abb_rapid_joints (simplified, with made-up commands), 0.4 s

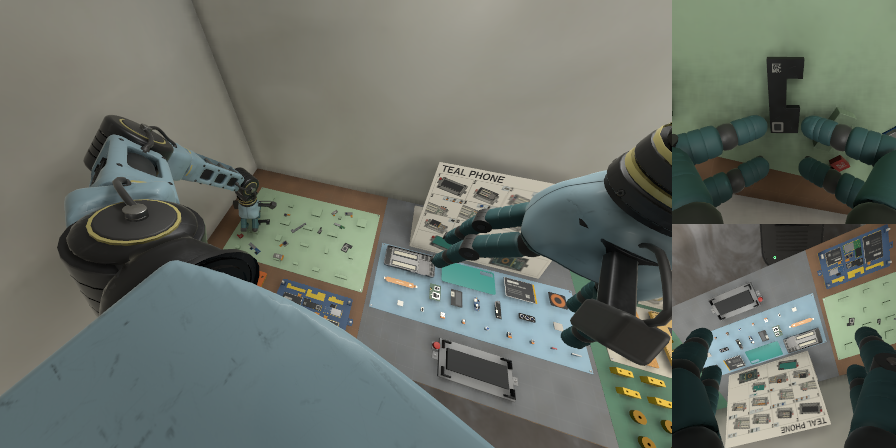R joints 120 32 -79 121 127 -98 5, 280 -54 488, 0 0 -100, 0 100 0, 112, tips 19 -66 131, 19 66 131, -19 66 131, -19 -66 131. L joints 64 76 -121 74 -89 41 -136, 295 576 4, -12 13 -99, -75 -66 0, 22, tips 19 19 109, 19 -19 109, -19 -19 109, -19 19 109. Torso joints 884. Base. Camera 109 44 718, 43 32 -84, 60 -80 0
T_ROB_R: MoveAbsJ [120.4,31.6,-78.8,121.4,126.5,-98.0,5.1], v10, fine, tool0;
T_ROB_R: g_MoveTo 111.7;
T_ROB_R: Set_thumb [18.6,-65.8,131.2];
T_ROB_R: Set_index [18.6,65.7,131.2];
T_ROB_R: Set_middle [-18.6,65.7,131.2];
T_ROB_R: Set_ring [-18.6,-65.7,131.2];
T_ROB_L: MoveAbsJ [64.3,76.2,-120.9,73.8,-89.4,41.1,-136.1], v10, fine, tool0;
T_ROB_L: g_MoveTo 22.1;
T_ROB_L: Set_thumb [18.6,19.1,109.2];
T_ROB_L: Set_index [18.6,-19.2,109.0];
T_ROB_L: Set_middle [-18.6,-19.1,109.1];
T_ROB_L: Set_ring [-18.6,19.3,109.1];
Set_torso [884.4];
Set_base [0.0,0.0,0.0];

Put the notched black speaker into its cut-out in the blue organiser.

T_ROB_R: MoveAbsJ [120.3,31.4,-78.9,121.3,126.5,-98.0,5.1], v10, fine, tool0;
T_ROB_L: MoveAbsJ [63.5,74.8,-121.5,72.1,-88.1,39.9,-136.8], v20, fine, tool0;
T_ROB_L: g_MoveTo 7.1;
T_ROB_L: Set_thumb [18.6,12.2,109.2];
T_ROB_L: Set_index [18.6,-12.5,109.0];
T_ROB_L: Set_middle [-18.6,-10.6,109.1];
T_ROB_L: Set_ring [-18.6,10.9,109.1];
Set_base [0.2,0.1,0.0];
